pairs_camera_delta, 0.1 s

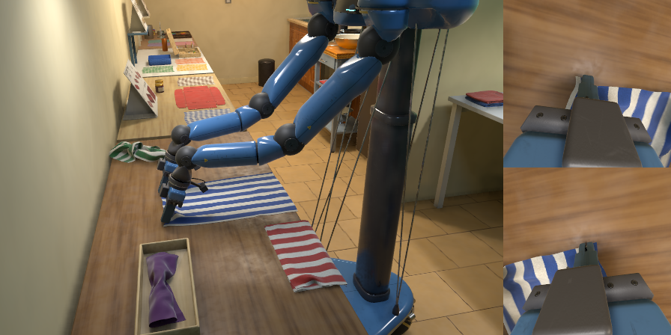R -329 82 1551, -37 88 31, -23 -41 88, 3. L -279 166 1367, -37 88 31, -24 -41 88, 0. Base. Camera 1540, -2 -91 -42

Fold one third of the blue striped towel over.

R: position x=+0 y=+2 z=+1 rotation rx=-0.1 ry=+0.1 rz=-0.2 grip=+1 | L: position x=+1 y=+3 z=+0 rotation rx=+1.1 ry=-0.1 rz=+0.2 grip=+40 | base forward=+0 left=+0 turn_left=+0.0
